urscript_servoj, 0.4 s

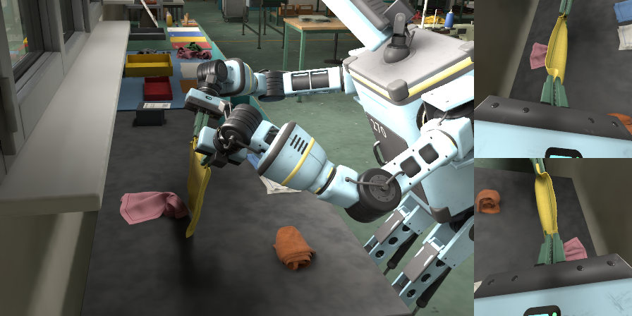R joints 105 21 -59 72 89 -66 -55, 668 -20 236, 28 70 -66, 92 -1 38, 3. L joints 95 31 -38 73 87 -82 -69, 667 169 235, 28 -69 -67, -92 0 -38, 2. Torso joints 398. Base. Camera 792 1245 710, -17 -90 -40, -98 18 2
servoj([1.8322, 0.3662, -1.0315, 1.2593, 1.5530, -1.1478, -0.9600]) # right
rq_move(249) # right
servoj([1.6598, 0.5328, -0.6634, 1.2776, 1.5217, -1.4285, -1.1958]) # left
rq_move(250) # left
set_torso([0.398])
set_base([0.000, 0.000, 0.0000])

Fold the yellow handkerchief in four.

servoj([1.7823, 0.4388, -1.0591, 1.4492, 1.4813, -1.1257, -0.8382]) # right
rq_move(245) # right
servoj([1.5817, 0.6202, -0.6891, 1.4716, 1.5125, -1.3858, -1.1053]) # left
rq_move(249) # left
